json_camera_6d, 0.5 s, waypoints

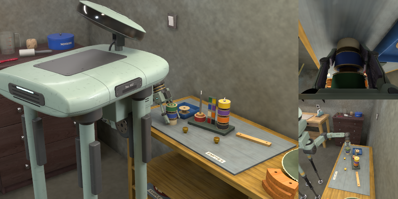R 112 94 2000, 38 92 2, 65 -29 71, 57. Base. Camera 866, 0 -93 -37
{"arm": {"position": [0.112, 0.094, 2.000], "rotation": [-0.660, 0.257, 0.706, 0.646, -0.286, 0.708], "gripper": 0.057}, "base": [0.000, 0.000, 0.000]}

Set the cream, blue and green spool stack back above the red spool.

{"arm": {"position": [0.174, -0.053, 1.940], "rotation": [-0.661, 0.257, 0.705, 0.646, -0.284, 0.709], "gripper": 0.052}, "base": [0.000, 0.000, 0.000]}
